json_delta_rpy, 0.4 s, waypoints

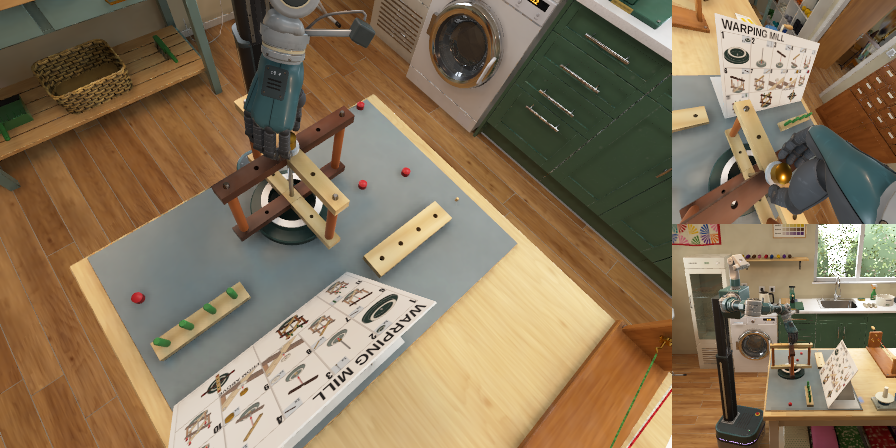R 510 -114 272, -13 12 -98, 74 -65 -17, 38, tips 15 20 124, 21 73 125, 3 73 126, -12 74 122, -27 76 110. Base. Camera 861 -227 726, -35 24 -91, 41 91 9

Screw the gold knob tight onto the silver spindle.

{"arm": {"position": {"x": -2.5, "y": 1.9, "z": 0.4}, "rotation": {"roll": -0.4, "pitch": -0.1, "yaw": 48.4}, "thumb": {"thumb_x": -0.3, "thumb_y": -0.3, "thumb_z": 0.0}, "index": {"index_x": -0.1, "index_y": -0.5, "index_z": -0.1}, "middle": {"middle_x": 0.0, "middle_y": 0.1, "middle_z": 0.0}, "ring": {"ring_x": 0.0, "ring_y": 0.1, "ring_z": 0.0}, "little": {"little_x": 0.1, "little_y": 0.2, "little_z": 0.0}}}
